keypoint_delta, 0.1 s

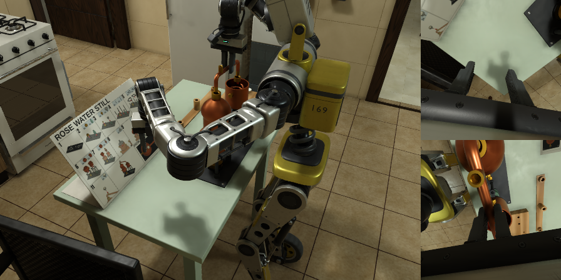R 59 571 1115, 0 100 0, -90 0 44, 13. L -173 713 867, 0 100 0, 100 0 6, 54. Base. Camera 945, 0 62 78, 100 0 0

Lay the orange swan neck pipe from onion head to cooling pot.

R500505500489499506512500495 L500500500 B500500500
